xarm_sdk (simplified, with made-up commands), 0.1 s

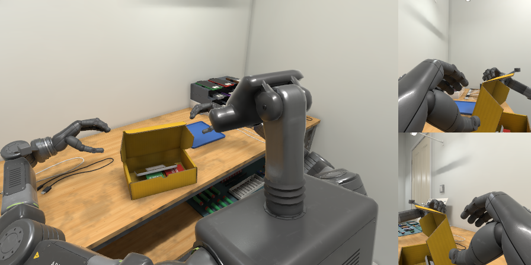R 571 -144 999, -5 92 -40, 60 35 72, 53, tips 15 13 124, 21 81 125, 4 81 125, -12 82 122, -28 84 109. L 623 187 1000, -33 -86 -39, -47 51 -72, 53, tips 15 -13 125, 21 -81 125, 4 -81 125, -13 -81 122, -27 -83 110. Base. Camera -92 293 1384, 74 -49 -47, -54 -84 3
right.set_servo_cartesian([571.4, -144.3, 999.0, 118.9, -34.6, 165.9])
right.set_gripper_position(474)
right.move_thumb(15.0, 12.5, 124.4)
right.move_index(21.2, 80.9, 125.4)
right.move_middle(3.7, 81.1, 125.3)
right.move_ring(-12.2, 81.7, 121.9)
right.move_little(-27.8, 83.7, 109.2)
left.set_servo_cartesian([622.7, 186.6, 999.8, -118.5, -34.8, 176.0])
left.set_gripper_position(471)
left.move_thumb(14.9, -12.8, 124.8)
left.move_index(21.2, -80.9, 125.0)
left.move_middle(4.3, -81.1, 125.2)
left.move_ring(-12.6, -81.2, 121.9)
left.move_little(-27.4, -83.1, 109.5)
base.move(0.0, 0.0, 0.0)

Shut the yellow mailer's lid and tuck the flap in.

right.set_servo_cartesian([573.7, -127.1, 998.8, 118.9, -34.6, 165.9])
right.set_gripper_position(472)
right.move_thumb(15.0, 12.8, 124.4)
right.move_index(21.2, 80.7, 125.4)
right.move_middle(3.7, 80.9, 125.3)
right.move_ring(-12.1, 81.5, 121.9)
right.move_little(-27.8, 83.2, 109.6)
left.set_servo_cartesian([618.6, 169.7, 999.6, -118.5, -34.8, 176.0])
left.set_gripper_position(474)
left.move_thumb(14.8, -12.6, 124.8)
left.move_index(21.2, -80.8, 124.8)
left.move_middle(4.3, -80.4, 125.3)
left.move_ring(-12.6, -81.0, 121.9)
left.move_little(-27.5, -82.8, 109.5)
